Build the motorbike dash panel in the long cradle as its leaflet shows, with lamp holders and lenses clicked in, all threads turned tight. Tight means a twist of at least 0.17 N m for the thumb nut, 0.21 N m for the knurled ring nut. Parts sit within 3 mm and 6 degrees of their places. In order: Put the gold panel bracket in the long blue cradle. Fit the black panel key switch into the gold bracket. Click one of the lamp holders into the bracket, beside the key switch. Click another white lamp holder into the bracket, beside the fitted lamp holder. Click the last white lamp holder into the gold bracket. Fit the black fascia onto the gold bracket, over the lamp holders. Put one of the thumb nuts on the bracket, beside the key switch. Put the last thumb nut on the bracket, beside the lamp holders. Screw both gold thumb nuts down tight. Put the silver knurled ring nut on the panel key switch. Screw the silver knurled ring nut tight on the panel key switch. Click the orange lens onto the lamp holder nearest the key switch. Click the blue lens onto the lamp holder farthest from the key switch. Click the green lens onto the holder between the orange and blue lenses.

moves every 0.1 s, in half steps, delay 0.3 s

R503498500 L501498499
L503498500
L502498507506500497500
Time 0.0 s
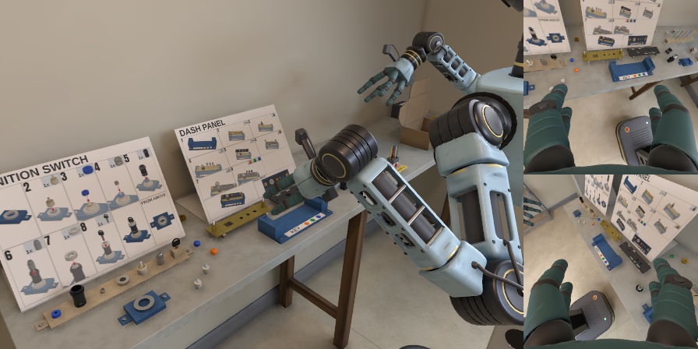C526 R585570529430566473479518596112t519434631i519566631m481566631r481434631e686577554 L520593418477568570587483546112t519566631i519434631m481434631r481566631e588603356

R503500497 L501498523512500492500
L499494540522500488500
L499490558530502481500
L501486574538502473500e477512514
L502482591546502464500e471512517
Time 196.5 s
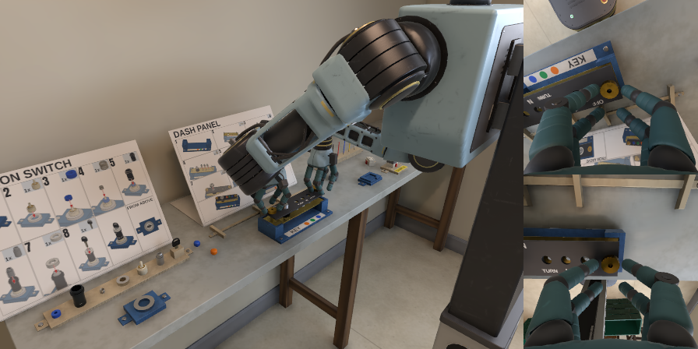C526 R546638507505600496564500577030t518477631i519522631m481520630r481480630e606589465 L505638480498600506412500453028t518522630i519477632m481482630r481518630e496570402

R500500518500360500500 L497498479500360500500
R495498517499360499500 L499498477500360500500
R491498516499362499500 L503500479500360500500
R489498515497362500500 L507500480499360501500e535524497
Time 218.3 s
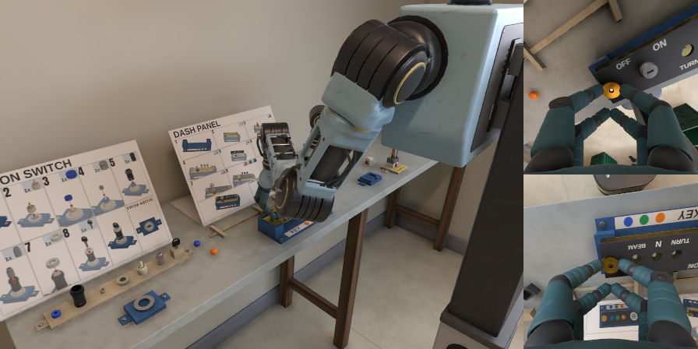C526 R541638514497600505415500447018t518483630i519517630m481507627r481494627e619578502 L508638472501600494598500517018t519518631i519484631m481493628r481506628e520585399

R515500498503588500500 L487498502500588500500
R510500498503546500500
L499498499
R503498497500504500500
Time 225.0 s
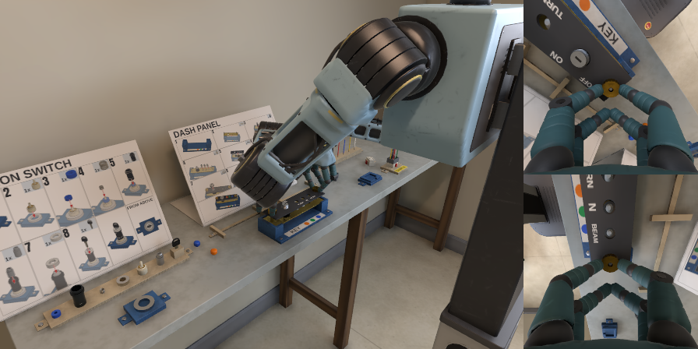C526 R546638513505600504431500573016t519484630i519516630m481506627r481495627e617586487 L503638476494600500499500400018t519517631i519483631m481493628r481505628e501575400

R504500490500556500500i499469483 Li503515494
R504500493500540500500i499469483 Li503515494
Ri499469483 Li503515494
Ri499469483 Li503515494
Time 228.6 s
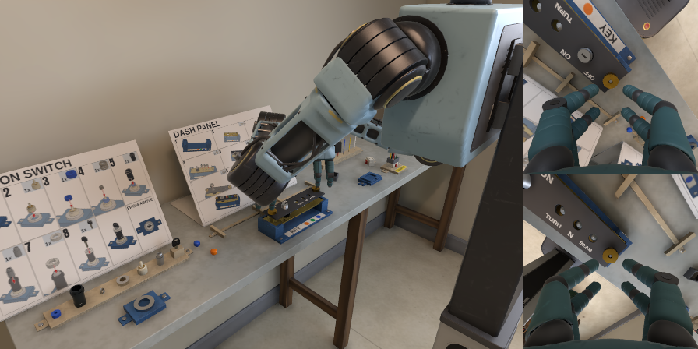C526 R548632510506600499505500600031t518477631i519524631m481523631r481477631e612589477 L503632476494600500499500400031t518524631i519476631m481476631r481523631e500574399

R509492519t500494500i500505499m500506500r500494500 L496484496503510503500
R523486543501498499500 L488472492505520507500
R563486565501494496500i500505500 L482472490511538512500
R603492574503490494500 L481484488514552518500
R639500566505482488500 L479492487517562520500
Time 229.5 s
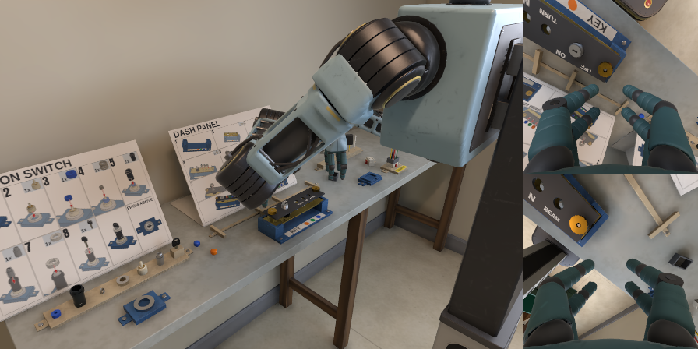C526 R562630522509600501500499600042t518471631i519529631m481529631r481471631e622589482 L499628475486598510472506404031t518524631i519476631m481476631r481524631e495572393

R662516506510456471500 L471498485519566520500
R648510507511452467500 L471496485519566520500
R620500511514448464500 L469498483517566520500
R551482519514444461500 L471498485517566520500
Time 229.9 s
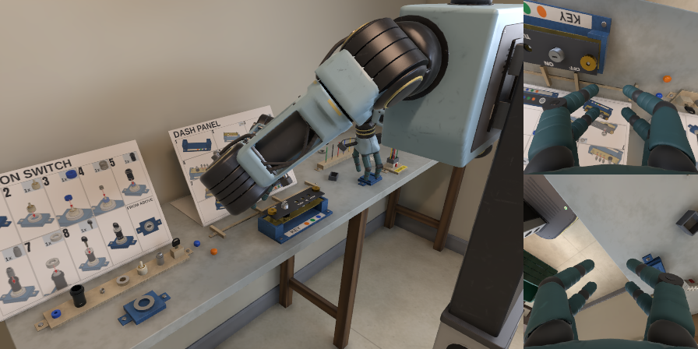C526 R591633527521597510478494597042t518471631i519529631m481529631r481471631e645585483 L494627473481595527436509424031t518524631i519476631m481476631r481524631e489569383

R484466523515444462500 L470498486517562520500
R443460524513452468500 L474498487515552516500
R439466517509464475500 L478498491511540512500
R459478509505480486500 L488498492507524507500
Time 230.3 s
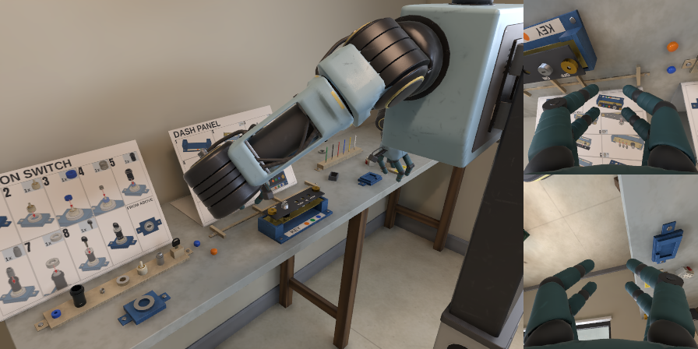C526 R612633529534590526449495586042t518471631i519529631m481529631r481471631e662575484 L489627471484589543411506455031t518524631i519476631m481476631r481524631e485564373

hold
hold
L504498498
hold
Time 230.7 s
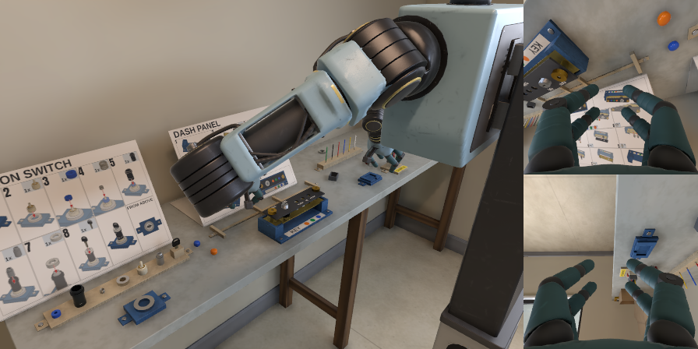C526 R603627533541582540430500571042t518471631i519529631m481529631r481471631e654576492 L485627470490584553402500481031t518524631i519476631m481476631r481524631e483560367

hold
hold
hold
R501500499 L503500500
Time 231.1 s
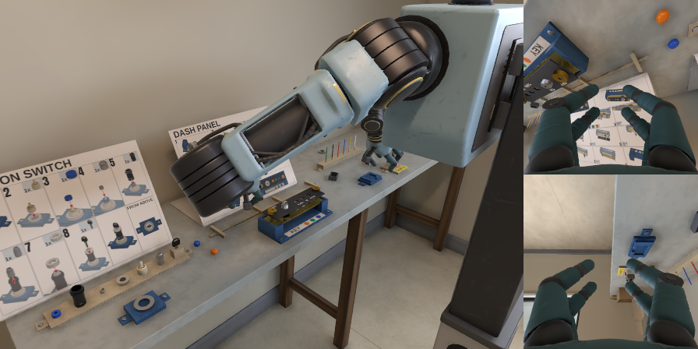C526 R602627534541582541429500570042t518471631i519529631m481529631r481471631e654576492 L486626469490584554402500482031t518524631i519476631m481476631r481524631e483559366

hold
hold
L500498500
hold
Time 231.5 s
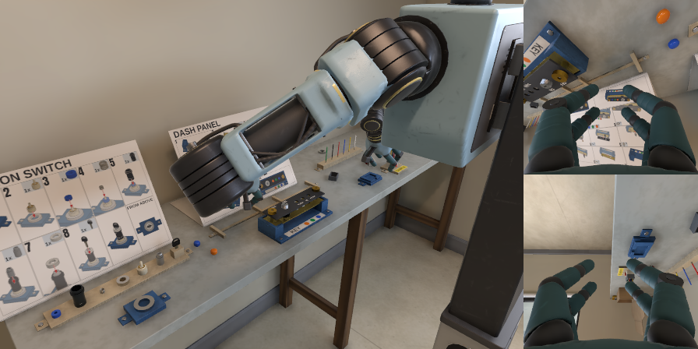C526 R602627534541582541429500571042t518471631i519529631m481529631r481471631e654576492 L486627469490584554402500482031t518524631i519476631m481476631r481524631e483559367

hold
B500497503
B499489513
B499477527
B499465541
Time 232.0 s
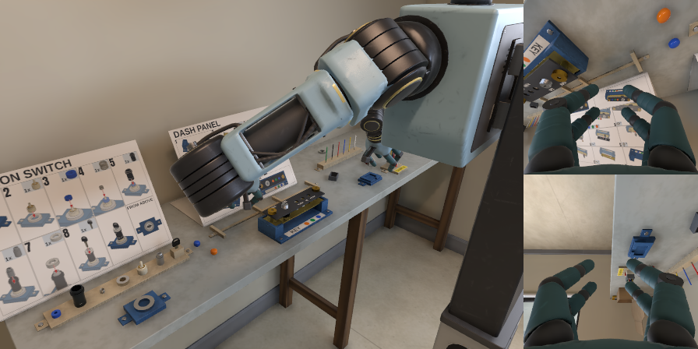C526 R602627534541582541429500571042t518471631i519529631m481529631r481471631e654576492 L485627470490584554402500482031t518524631i519476631m481476631r481524631e483559367

B499455552
B498446561
B499441568
L501500499 B499438572
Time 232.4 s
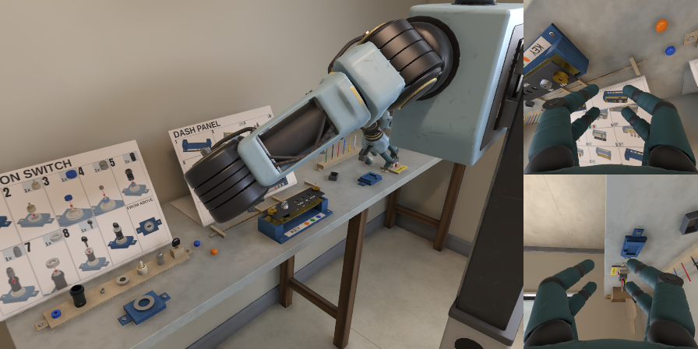C526 R599626539538582544424500566042t518471631i519529631m481529631r481471631e654576501 L487627467487584553403501475031t518524631i519476631m481476631r481524631e492559365

B500438572
B499441569
B500446563
B499454554
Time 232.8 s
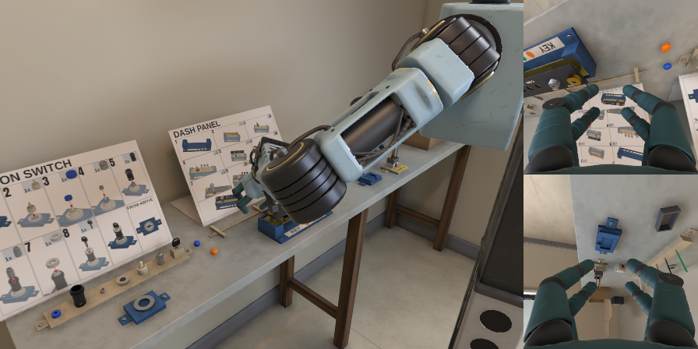C526 R593627553530582549415500552042t518471631i519529631m481529631r481471631e651576528 L494626464478584550408500460031t518524631i519476631m481476631r481524631e518559364

B499463542
B499475529
B499488515
hold
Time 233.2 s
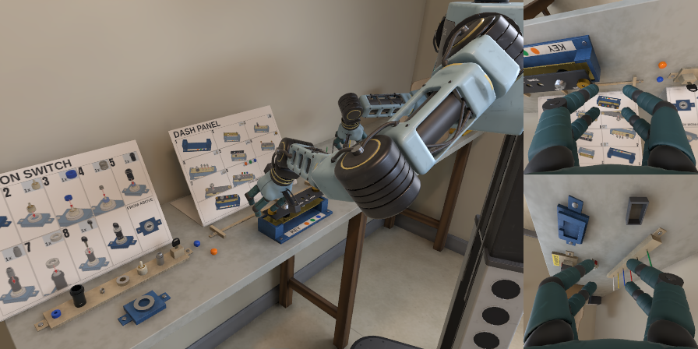C526 R580627569519582554406500533042t518471631i519529631m481529631r481471631e644577553 L502626461468584544419500441031t518524631i519476631m481476631r481524631e543559367

hold
hold
hold
hold
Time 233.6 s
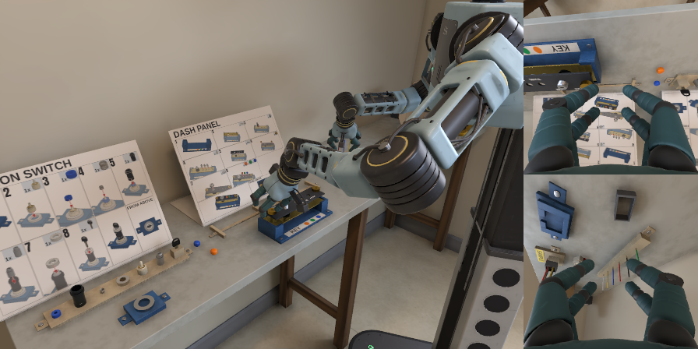C526 R576627572516582555404500528042t518471631i519529631m481529631r481471631e641577560 L504627460466584542422500437031t518524631i519476631m481476631r481524631e551559368

hold
hold
hold
R501492528 L488488484500494500500
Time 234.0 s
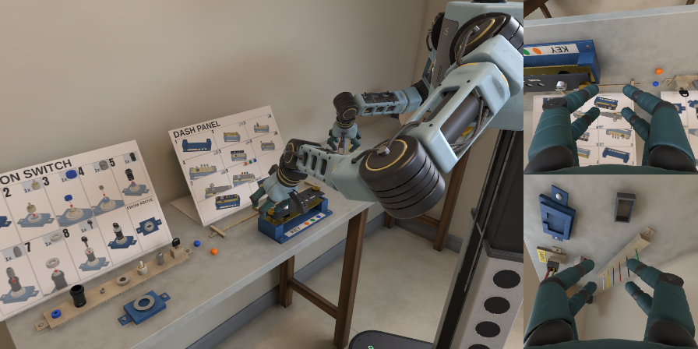C526 R576627572516582555404500528042t518471631i519529631m481529631r481471631e641576560 L504627460466584543422500437031t518524631i519476631m481476631r481524631e550559368

R501488565 L471478469500488500500
R497484611 L446482443500476500500
R493482636 L427498423500466500500
R487482652 L418508412500460500500
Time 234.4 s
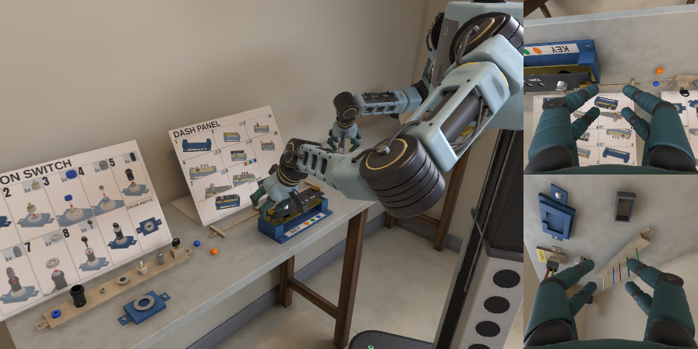C526 R576627573516582555404500528042t518471631i519529631m481529631r481471631e641576560 L503626459466584542423500437031t518524631i519476631m481476631r481524631e550559368

R483484657 L421512415500462500500
R474492657 L437510432500470500500
R470504653 L454508450499478501500
R468524643 L473504470499486501500
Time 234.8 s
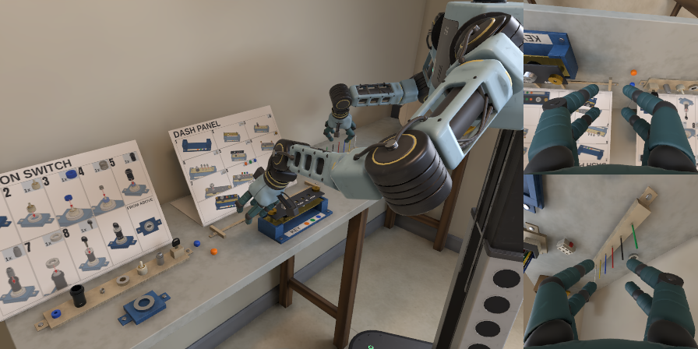C526 R575624594517582555404501529042t518471631i519529631m481529631r481471631e641570566 L492625448459584536435500424031t518524631i519476631m481476631r481524631e551556365

R473542626
R482550592
R491548554
R497534524 L503498497
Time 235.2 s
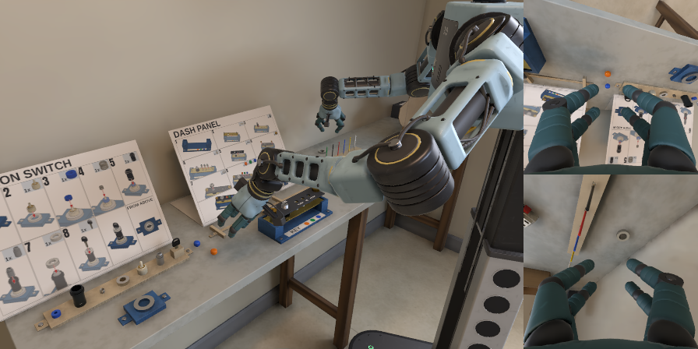C526 R570624617517582555404501529042t518471631i519529631m481529631r481471631e633567571 L483626439455584530446500416031t518524631i519476631m481476631r481524631e551556364

R499518507
R500506500501498501500
hold
hold
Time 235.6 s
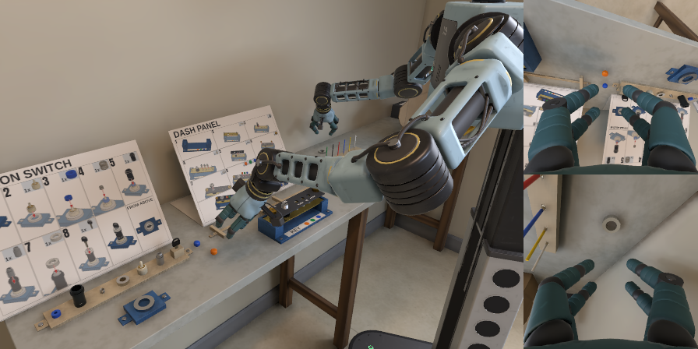C526 R567633633517582555404501529042t518471631i519529631m481529631r481471631e625568570 L482627438454584529448500415031t518524631i519476631m481476631r481524631e551556364

hold
hold
hold
hold
R504496498
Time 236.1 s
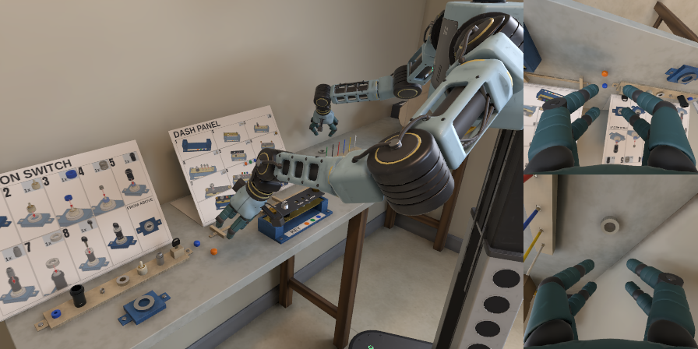C526 R567634633516582555404500528042t518471631i519529631m481529631r481471631e624569570 L482626438454584529448500415031t518524631i519476631m481476631r481524631e551556364

hold
hold
R501498499
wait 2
R503522497
R503546497
R503564497
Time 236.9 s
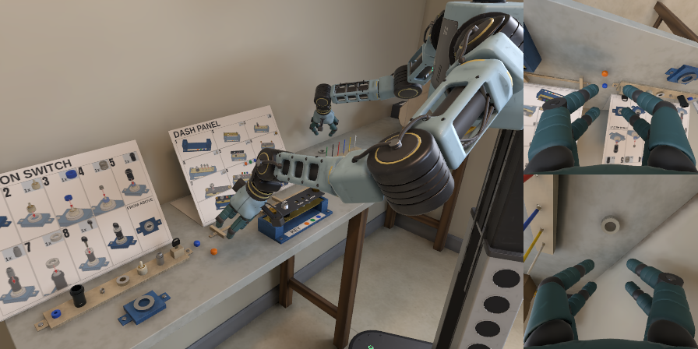C526 R567634633516582555404500528042t518471631i519529631m481529631r481471631e625569570 L482626438454584529448500415031t518524631i519476631m481476631r481524631e551556364

R503566497
R503560497
R503552497
R501542496
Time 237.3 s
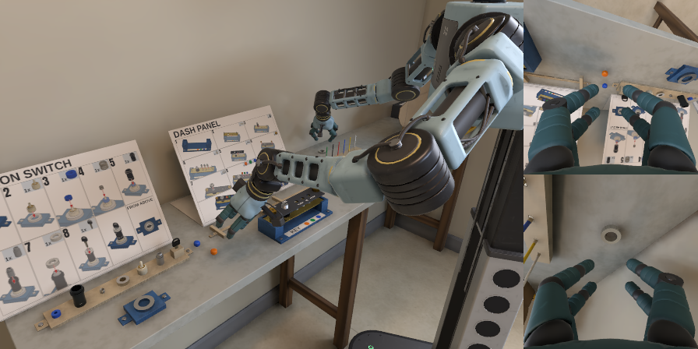C526 R567642633516582555404500528042t518471631i519529631m481529631r481471631e622570568 L482626438454584529448500415031t518524631i519476631m481476631r481524631e551556364

R501532499
R501518499
hold
R501502499
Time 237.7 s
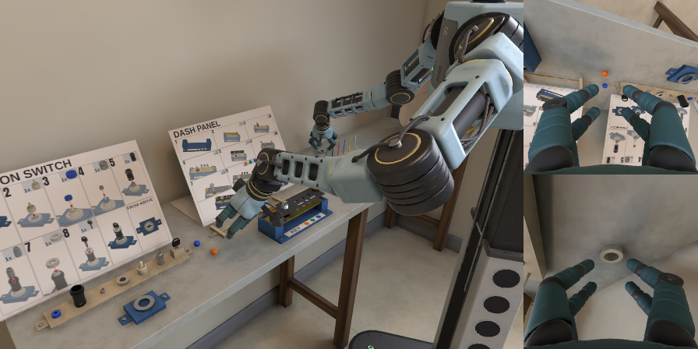C526 R567651633516582555404500528042t518471631i519529631m481529631r481471631e617572565 L482626438454584529448500415031t518524631i519476631m481476631r481524631e551556364

hold
hold
hold
hold
